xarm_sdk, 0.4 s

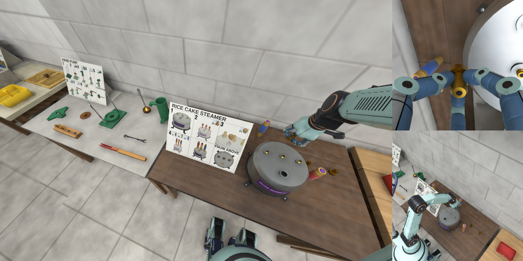R 491 -61 239, 30 -3 -95, -76 60 -26, 13, tips 0 -13 146, 13 8 146, -13 8 146. Base. Camera 44 235 723, 56 20 -81, 34 -94 0
arm.set_servo_cartesian([490.9, -61.0, 239.5, -165.0, 8.7, -125.7])
arm.set_gripper_position(78)
arm.move_thumb(0.0, -13.2, 145.7)
arm.move_index(13.5, 7.8, 146.2)
arm.move_middle(-12.6, 7.6, 146.1)
base.move(0.0, 0.0, 0.0)

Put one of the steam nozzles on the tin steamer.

arm.set_servo_cartesian([424.9, 14.0, 254.9, -179.5, 0.2, -100.0])
arm.set_gripper_position(0)
arm.move_thumb(0.0, 0.4, 138.7)
arm.move_index(-3.9, -2.7, 135.7)
arm.move_middle(4.6, -2.6, 135.6)
base.move(-0.1, 0.1, 0.0)
